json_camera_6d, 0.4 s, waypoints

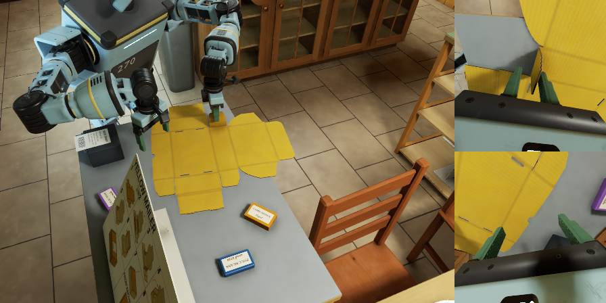R -236 -46 1188, 0 69 72, -57 59 -57, 100. L -45 -137 1370, 1 69 72, 19 70 -68, 32. Base. Camera 946, -1 -69 -72
{"right": {"position": [-0.236, -0.046, 1.188], "rotation": [0.822, 0.410, -0.396, -0.570, 0.594, -0.568], "gripper": 0.100}, "left": {"position": [-0.045, -0.137, 1.370], "rotation": [0.981, -0.147, 0.124, 0.192, 0.704, -0.683], "gripper": 0.032}, "base": [0.000, 0.000, 0.000]}

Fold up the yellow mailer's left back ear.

{"right": {"position": [-0.237, -0.046, 1.189], "rotation": [0.822, 0.410, -0.396, -0.570, 0.592, -0.570], "gripper": 0.100}, "left": {"position": [-0.045, -0.132, 1.377], "rotation": [0.981, -0.147, 0.124, 0.192, 0.704, -0.683], "gripper": 0.000}, "base": [0.000, 0.000, 0.000]}
